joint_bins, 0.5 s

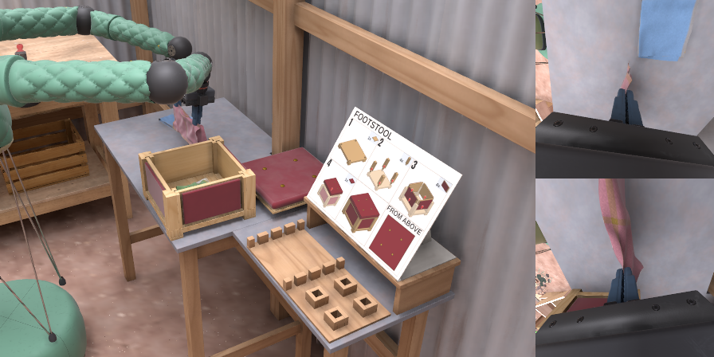R joints 95 39 -109 100 -84 78 145, 766 -159 146, -12 -1 -99, 99 8 -12, 2. L joints 78 28 -86 96 -95 92 -21, 767 16 147, -12 0 -99, 99 2 -12, 2. Torso joints 723. Base. Camera 43 -1941 1103, 42 74 -53, 87 -49 1

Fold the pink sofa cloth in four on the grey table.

133 130 124 133 98 109 137 1 132 130 125 132 99 113 132 1 123 128 128 128
